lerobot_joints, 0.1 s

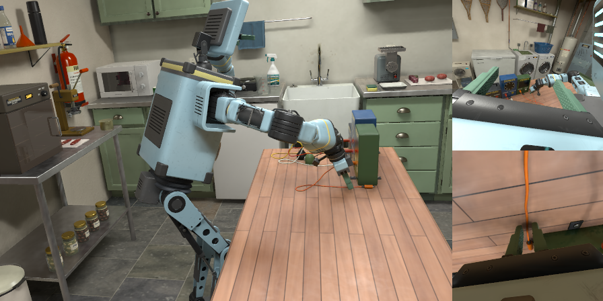R joints 99 83 -100 109 57 -59 72, 452 -510 15, 32 -20 -93, 54 84 0, 19. L joints 104 19 -14 136 -104 85 33, 329 47 565, 41 -91 -7, -91 -41 -9, 110. Torso joints 435. Base. Camera -562 -1629 682, 39 87 -32, 90 -43 -8
{"right_j1.pos": 99.4, "right_j2.pos": 82.5, "right_j3.pos": -100.0, "right_j4.pos": 109.2, "right_j5.pos": 57.2, "right_j6.pos": -59.2, "right_j7.pos": 72.0, "right_grip.pos": 17, "left_j1.pos": 103.8, "left_j2.pos": 18.5, "left_j3.pos": -13.6, "left_j4.pos": 135.6, "left_j5.pos": -104.1, "left_j6.pos": 85.0, "left_j7.pos": 32.9, "left_grip.pos": 100, "t1.pos": 434.7, "forward.pos": 0.0, "left.pos": 0.0, "turn_left.pos": 0.0}

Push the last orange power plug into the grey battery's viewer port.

{"right_j1.pos": 99.3, "right_j2.pos": 82.4, "right_j3.pos": -100.1, "right_j4.pos": 109.1, "right_j5.pos": 57.1, "right_j6.pos": -59.0, "right_j7.pos": 72.0, "right_grip.pos": 17, "left_j1.pos": 103.9, "left_j2.pos": 18.5, "left_j3.pos": -13.7, "left_j4.pos": 135.5, "left_j5.pos": -104.2, "left_j6.pos": 85.0, "left_j7.pos": 32.9, "left_grip.pos": 100, "t1.pos": 434.5, "forward.pos": 0.2, "left.pos": -0.1, "turn_left.pos": 0.0}
